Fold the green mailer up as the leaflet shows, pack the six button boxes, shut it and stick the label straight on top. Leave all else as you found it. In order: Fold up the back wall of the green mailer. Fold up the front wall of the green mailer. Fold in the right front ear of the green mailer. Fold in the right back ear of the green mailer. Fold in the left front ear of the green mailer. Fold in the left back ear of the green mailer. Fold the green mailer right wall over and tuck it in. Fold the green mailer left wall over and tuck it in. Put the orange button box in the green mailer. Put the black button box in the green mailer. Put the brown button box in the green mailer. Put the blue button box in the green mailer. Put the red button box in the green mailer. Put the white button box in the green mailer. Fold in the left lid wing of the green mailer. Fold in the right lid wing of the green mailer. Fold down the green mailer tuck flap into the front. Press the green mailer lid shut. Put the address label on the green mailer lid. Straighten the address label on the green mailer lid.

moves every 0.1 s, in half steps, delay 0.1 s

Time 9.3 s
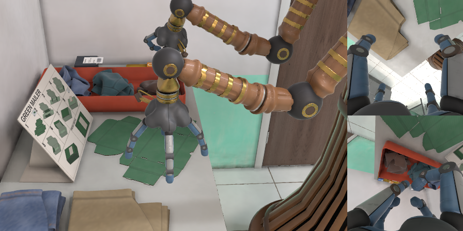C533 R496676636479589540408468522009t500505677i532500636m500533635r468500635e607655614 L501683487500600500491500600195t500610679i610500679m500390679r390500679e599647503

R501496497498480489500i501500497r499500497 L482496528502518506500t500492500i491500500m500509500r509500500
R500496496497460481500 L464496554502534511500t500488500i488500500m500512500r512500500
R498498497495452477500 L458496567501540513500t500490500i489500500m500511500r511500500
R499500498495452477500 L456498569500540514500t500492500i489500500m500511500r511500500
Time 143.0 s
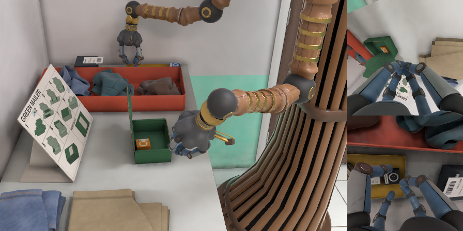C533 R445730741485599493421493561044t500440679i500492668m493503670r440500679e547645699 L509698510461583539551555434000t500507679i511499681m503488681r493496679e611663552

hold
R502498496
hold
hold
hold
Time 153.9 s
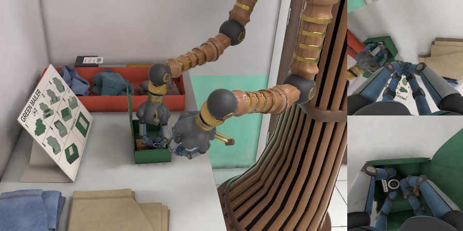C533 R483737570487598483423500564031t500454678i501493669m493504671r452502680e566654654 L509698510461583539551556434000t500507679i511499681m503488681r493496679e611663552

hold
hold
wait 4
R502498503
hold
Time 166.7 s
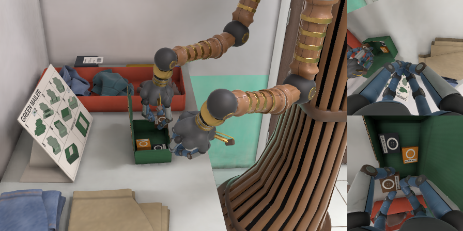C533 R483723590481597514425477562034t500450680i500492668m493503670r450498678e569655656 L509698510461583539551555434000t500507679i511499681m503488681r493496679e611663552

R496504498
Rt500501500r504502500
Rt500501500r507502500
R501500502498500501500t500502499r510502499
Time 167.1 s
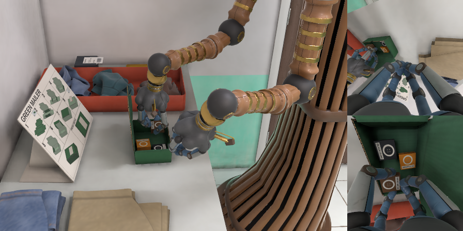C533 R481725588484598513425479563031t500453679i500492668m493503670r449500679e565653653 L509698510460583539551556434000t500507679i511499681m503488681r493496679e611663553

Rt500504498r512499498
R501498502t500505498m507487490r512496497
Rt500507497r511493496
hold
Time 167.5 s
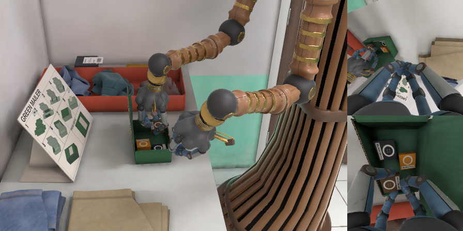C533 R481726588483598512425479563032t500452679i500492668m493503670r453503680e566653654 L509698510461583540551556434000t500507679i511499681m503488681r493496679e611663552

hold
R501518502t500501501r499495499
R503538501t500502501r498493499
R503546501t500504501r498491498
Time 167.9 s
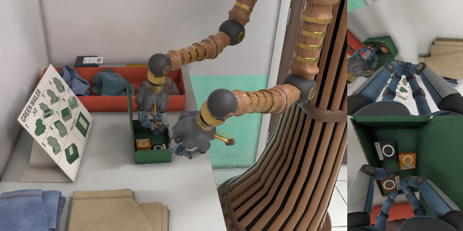C533 R481726588483598512425479563031t500452678i500492668m493503670r453503679e566653654 L509698510460583539551556434000t500507679i511499681m503488681r493496679e611663552

R503542501t500507500r501491499
R504534502t500508499r506493499
R504522502t500508497r512497499
R501510502
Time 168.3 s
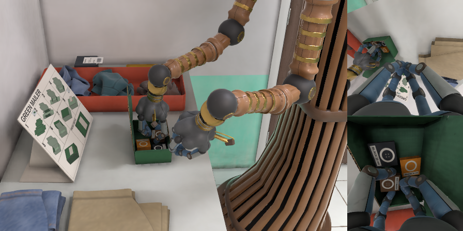C533 R481737587483598513425479563030t500454680i500492668m492503670r446497679e565653652 L509698510461583539551556434000t500507679i511499681m503488681r493496679e611663552

hold
Rt500497499r507502498
Rt500496499r511502497
Rt500496499r514501496
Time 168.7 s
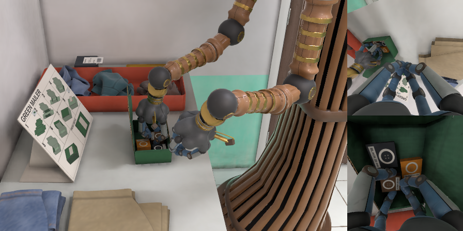C533 R481739587483598512425479563030t500454679i500492668m492503670r449500680e565653652 L509698510461583539551556434000t500507679i511499681m503488681r493496679e611663552

Rt500500499r514499496
R502498503t500505498r511496496
Rt500510498r508494497
hold
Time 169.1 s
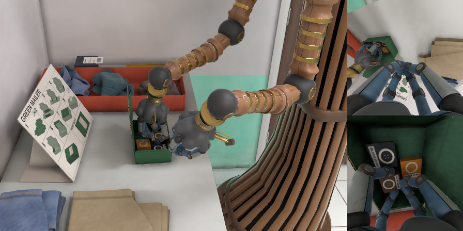C533 R481738588483598512425479563035t500449678i500492668m493503670r456503678e565653653 L509698510461583540551556434000t500507679i511499681m503488681r493496679e611663552

Rt500505501r495497502
Rt500508500r492494502
R502498503t500510500r491492503
Rt500493500r487496501
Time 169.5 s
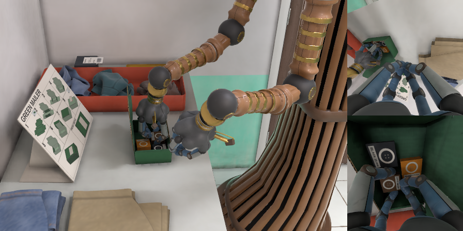C533 R481739588483598512425479563031t500452679i500492668m492503670r450502679e565653653 L509698510461583540551556434000t500507679i511499681m503488681r493496679e611663552

Rt500483500r489499499
Rt500485498r493504497
Rt500486499r498504498
Rt500495500r503503499
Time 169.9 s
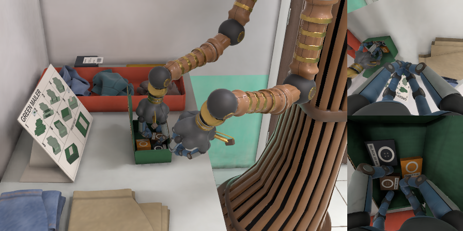C533 R481738588483598512425479563042t500441679i500492668m492503670r437499680e565653653 L509698510461583540551556434000t500507679i511499681m503488681r493496679e611663552

Rt500499501
Rt500503500r504500500
Rt500504500
Rr501499500
hold
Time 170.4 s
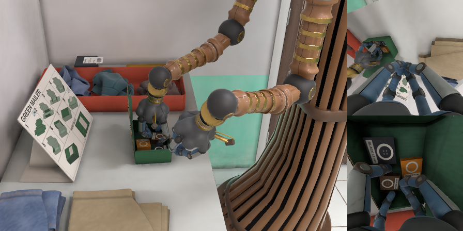C533 R481738588483598512425479563044t500439679i500492668m492503670r441501679e565653653 L509698510461583540551556434000t500507679i511499681m503488681r493496679e611663552

hold
Rr500499500
R504486502
R508458502
R519432514501502502500
R534414538500510507500
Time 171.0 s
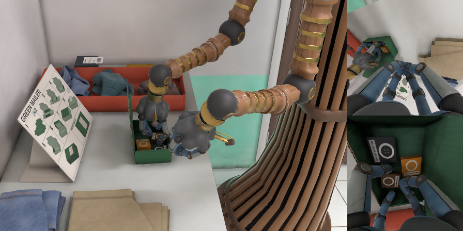C533 R481736588483598512425479563043t500440679i500492668m492503670r441500679e566653653 L509698510461583540551556434000t500507679i511499681m503488681r493496679e611663552

R543410560500518512500
R545416581503522515500
R537432598503528515500
R523456614503532515500
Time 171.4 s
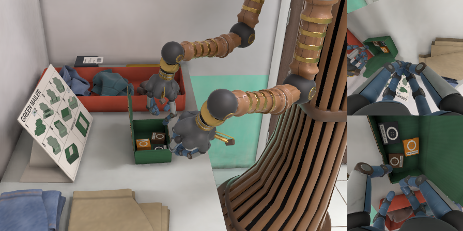C533 R490715600476596514434474571043t500440679i500492668m492503670r441500679e581659663 L509698510461583540551556434000t500507679i511499681m503488681r493496679e611663552

R513474625504532517500
R511486628502534518500
R509492629500534519500
R508492631500532519500
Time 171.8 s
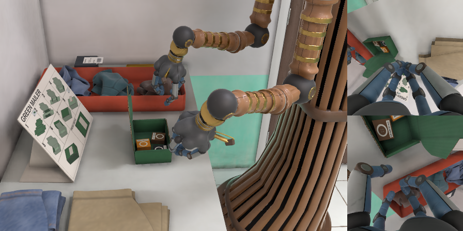C533 R493708626469593520457468584043t500440679i500492668m492503670r441500679e598663673 L509698510461583540551556434000t500507679i511499681m503488681r493496679e611663552

R508492631500532519500
R508492631499532520500
R508492628499532520500
R511494628497532518500
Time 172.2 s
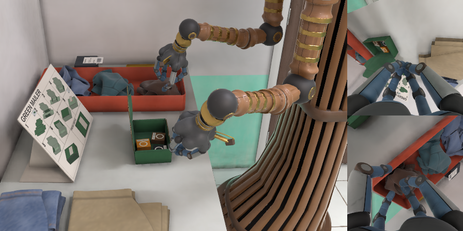C533 R494706655462589526484466592043t500440679i500492668m492503670r441500679e614663680 L509698510460583540551556434000t500507679i511499681m503488681r493496679e611663552

R511494628497532514500
R514496629498534508500
R517498627499534503500
R519498626500534500500
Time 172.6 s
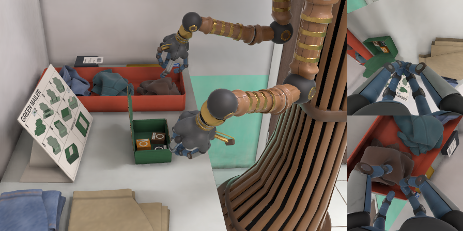C533 R496705684461586534511468594043t500440679i500492668m492503670r441500679e624662681 L509698510460583540551556434000t500507679i511499681m503488681r493496679e611663552

R519498626502536499500
R519498626503536498500
R519498626503536498500
R520500625506536498500
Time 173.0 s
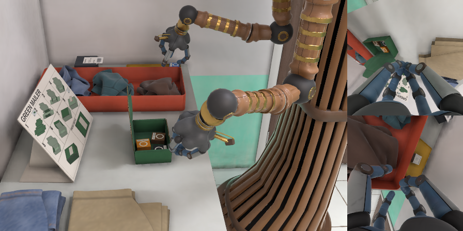C533 R500705712472586543535468588043t500440679i500492668m492503670r441500679e623662680 L509698510461583539551556434000t500507679i511499681m503488681r493496679e611663552

R520500625506536498500
R520500625507536500500
R519502623508536502500
R518512621510534501500
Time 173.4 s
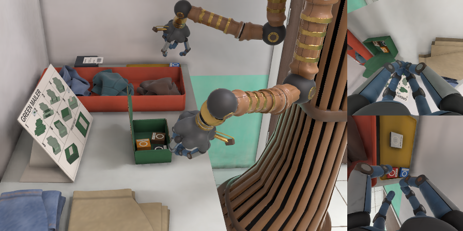C533 R504705741486584552558465574043t500440679i500492668m492503670r441500679e615663680 L509698510461583539551556434000t500507679i511499681m503488681r493496679e611663552

R515534609510530501500
R511572576508522497500
R506592543507514496500
R502580518505506497500
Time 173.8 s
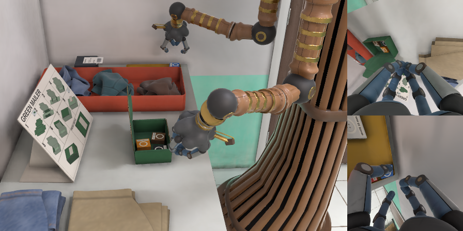C533 R508711763497581558572461558043t500440679i500492668m492503670r441500679e604663681 L509698510461583539551555434000t500507679i511499681m503488681r493496679e611663552

R501552502
R501522497502498499500
R501504497
R501500497
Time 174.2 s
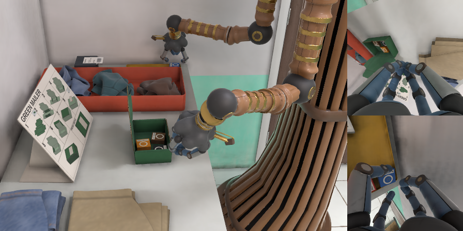C533 R508726767503580560573458553043t500440679i500492668m492503670r441500679e601663682 L509698510461583539551555434000t500507679i511499681m503488681r493496679e611663552

hold
hold
hold
R501500497
hold
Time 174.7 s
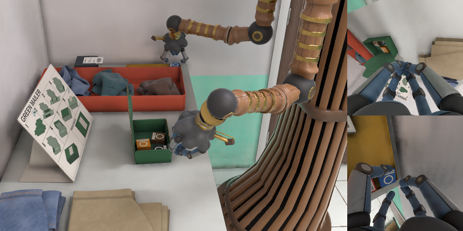C533 R508727766502580560573457553043t500440679i500492668m492503670r441500679e602663682 L509698510461583539551555434000t500507679i511499681m503488681r493496679e611663552

hold
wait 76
L512502533489508498500
L520506565478516495500t500489492i474501482m497526482r521504485
L522508576474518493500t500529506i520501502m497480502r475504505
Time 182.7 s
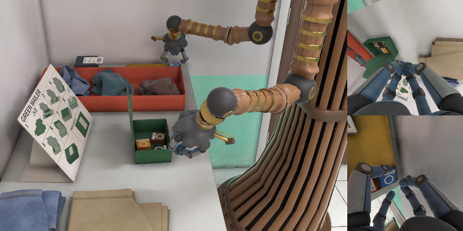C533 R508727766502580560573457553043t500440679i500492668m492503670r441500679e602663682 L510698511461584539551555433000t500507679i511499681m503488681r493496679e613663553

L521508577476518492500t500572506i572501503m497427502r424504505
L520510575479518492500t500588501i580499501m497418501r416503503
L519512574480516491500t500564495r434501498
L519514574482516490500t500531492i538500492m499465493r463500492
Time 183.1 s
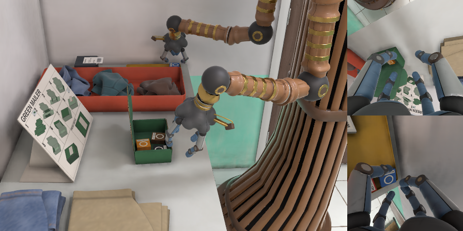C533 R508727766502580560573457553043t500440679i500492668m492503670r441500679e602663682 L515701530472593525542536416114t500569687i562500687m501435686r437500687e624663557

L517516575483518492500t500510496
L514518574483516492500m500492497r491500497
L514518574485516491500
L513520572487514491500
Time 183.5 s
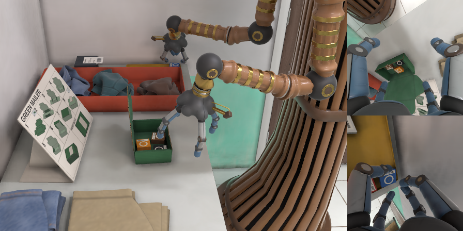C533 R508727766502580560573457553043t500440679i500492668m492503670r441500679e602663682 L518705546481597514533520408179t500600679i599500679m500401679r401500679e630662558

L512522571487514491500
L509526570488512493500
L508532568491512494500
L507538567493510493500
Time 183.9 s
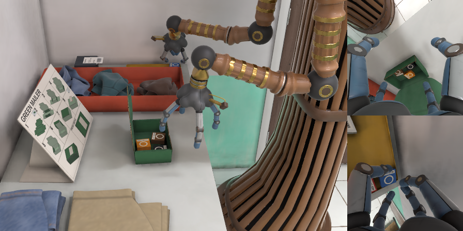C533 R508727766502580560573457553043t500440679i500492668m492503670r441500679e602663682 L521710562489599505524508403180t500600679i600500679m500400679r400500679e631662557

L505540563494508494500
L502548556495506496500
L502556548496506498500
L501562535
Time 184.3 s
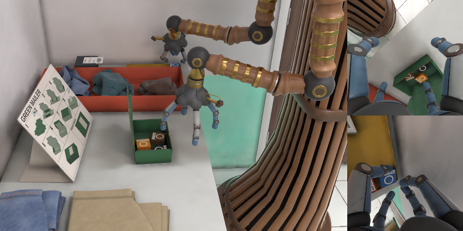C533 R508727766502580560573457553043t500440679i500492668m492503670r441500679e602663682 L522720576494600500518501402180t500600679i600500679m500400679r400500679e628662557

L502564525500502500500
L501556513
L500540504
L502520499
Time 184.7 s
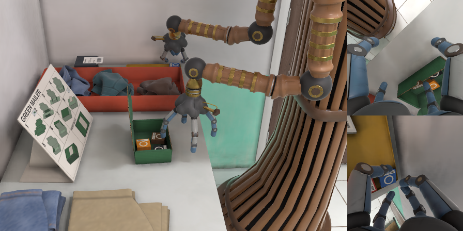C533 R508727766502580560573457553043t500440679i500492668m492503670r441500679e602663682 L521734583495600499516500401180t500600679i600500679m500400679r400500679e626663558

hold
hold
hold
hold
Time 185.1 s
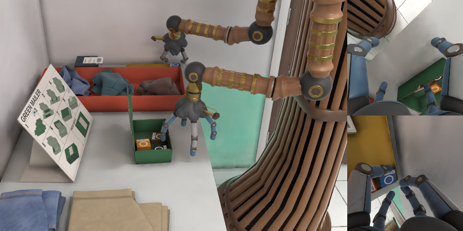C533 R508727766502580560573457553043t500440679i500492668m492503670r441500679e602663682 L521737583494600499516500401180t500600679i600500679m500400679r400500679e626663558

hold
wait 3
L501508497501500494500
L499516498501500490500
L499520498502500492500
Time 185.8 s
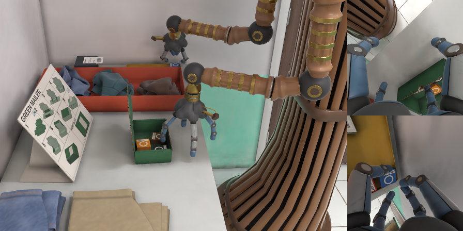C533 R508727766502580560573457553043t500440679i500492668m492503670r441500679e602663682 L521738582497600500516500401180t500600679i600500679m500400679r400500679e625663558

L500520500501500497500
L500514504
L499504510
L498498511
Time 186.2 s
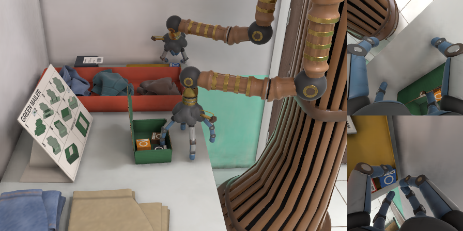C533 R508727766502580560573457553043t500440679i500492668m492503670r441500679e602663682 L521742583500600500516500401180t500600679i600500679m500400679r400500679e622663558

L497498509
hold
hold
L502498499
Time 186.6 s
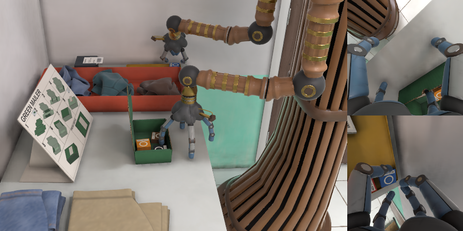C533 R508727766502580560573457553043t500440679i500492668m492503670r441500679e602663682 L520742585500600500516500401180t500600679i600500679m500400679r400500679e621663559

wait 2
L498500501
L495500503
L495498503
hold
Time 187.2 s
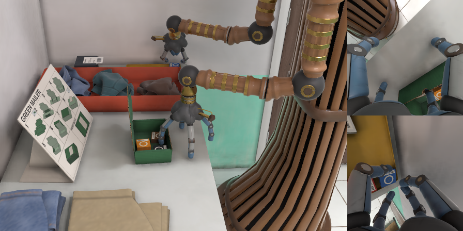C533 R508727766502580560573457553043t500440679i500492668m492503670r441500679e602663682 L519742586500600500516500401180t500600679i600500679m500400679r400500679e620663559

L503494493
L506484487
L507456486
L507428486500498500500
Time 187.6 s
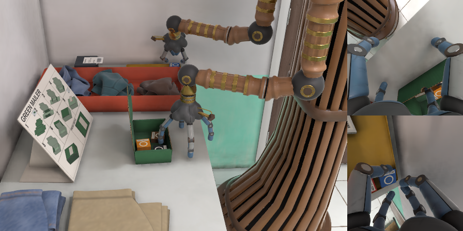C533 R508727766502580560573457553043t500440679i500492668m492503670r441500679e602663682 L519741585500600500516500401180t500600679i600500679m500400679r400500679e620663559

L506412472505494504500
L502410456510488508500
L498418435515482512500
L497432417519478514500
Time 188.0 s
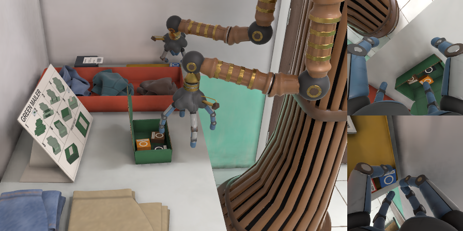C533 R508727766502580560573457553043t500440679i500492668m492503670r441500679e602663682 L520724580497600502519503402180t500600679i600500679m500400679r400500679e625663558

L494444406524476515500
L493452400524476515500
L491460397524476515500
L491466394523478514500
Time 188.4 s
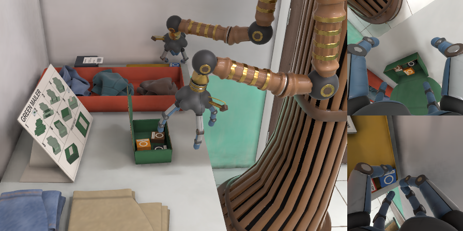C533 R508727766502580560573457553043t500440679i500492668m492503670r441500679e602663682 L518710562484597516534521408181t500600679i600500679m500400679r400500679e632662558

L491472394524478511500
L489476393524480511500
L487478394520482509500
L486482393517484508500
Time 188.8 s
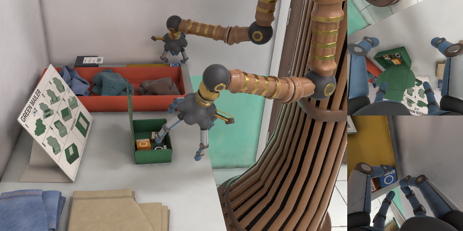C533 R508727766502580560573457553043t500440679i500492668m492503670r441500679e602663682 L515701537469590532546543423181t500600679i600500679m500400679r400500679e628662558

L486486393514488507500
L485490398512492504500
L488494418506494501500
L491496442
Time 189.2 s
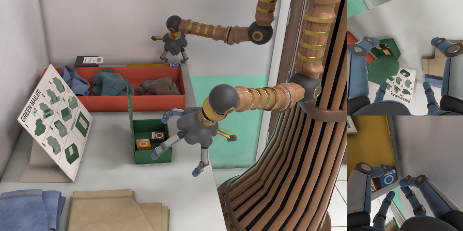C533 R508727766502580560573457553043t500440679i500492668m492503670r441500679e602663682 L512698516462584539550554432181t500600679i600500679m500400679r400500679e614663553

L496498472500498500500
hold
L504498502
hold
